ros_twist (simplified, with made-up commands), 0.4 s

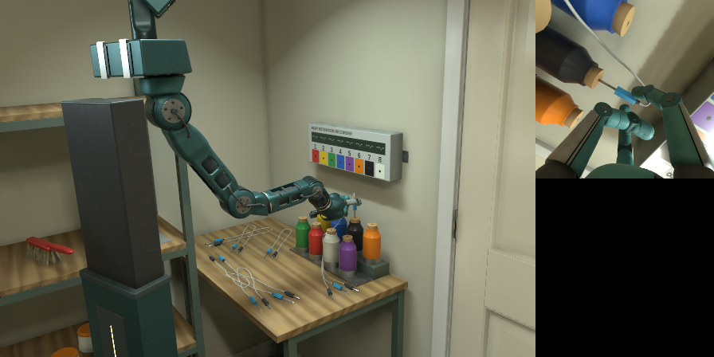R 693 -234 238, 96 -20 -19, 19 -4 98, 30, tips 0 29 106, 18 10 153, -18 10 153. Base. Camera -727 -948 755, 77 59 -25, 60 -80 -5

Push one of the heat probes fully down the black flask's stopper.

twist: {linear: {x: 0.014, y: -0.001, z: 0.048}, angular: {x: 0.00, y: 0.00, z: 0.00}}
gripper: {position: 0.030}
thumb: {thumb_x: 0.000, thumb_y: 0.000, thumb_z: 0.000}
index: {index_x: 0.000, index_y: 0.000, index_z: 0.000}
middle: {middle_x: 0.000, middle_y: 0.000, middle_z: 0.000}
cmd_vel: {linear: {x: 0.000, y: 0.000}, angular: {z: 0.000}}
